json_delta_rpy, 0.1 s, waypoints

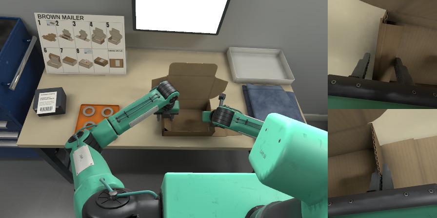R 582 -113 827, 52 0 -85, -1 -100 0, 2. L 562 104 835, 1 -4 -100, 0 -100 4, 51. Base. Camera 36 192 1733, 54 -8 -84, -2 -100 8

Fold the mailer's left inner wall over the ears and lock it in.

{"right": {"position": {"x": -1.7, "y": 0.1, "z": -5.6}, "rotation": {"roll": -0.2, "pitch": -0.2, "yaw": -0.2}, "grip": 0.00}, "left": {"position": {"x": -0.1, "y": 4.8, "z": -10.8}, "rotation": {"roll": 1.4, "pitch": -0.1, "yaw": 0.0}, "grip": 0.45}, "base": {"forward": -0.1, "left": -0.7, "turn_left": 0.0}}
